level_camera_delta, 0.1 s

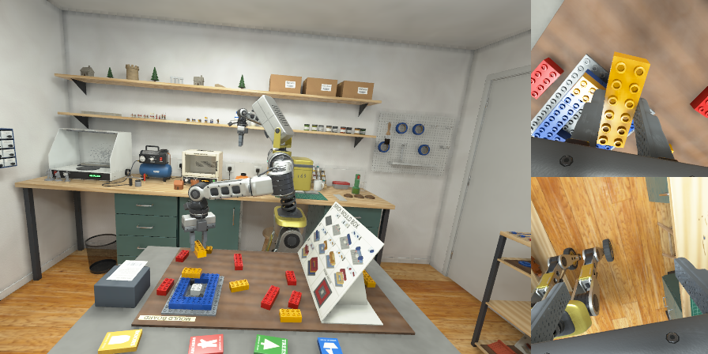R -164 96 1673, 0 100 0, -2 0 100, 110. L -218 433 830, 0 100 1, 85 0 52, 30. Base. Camera 1379, 1 18 98, 100 -7 0

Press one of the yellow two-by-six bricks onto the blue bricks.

R500500500 L489498448499524500490 B500500500
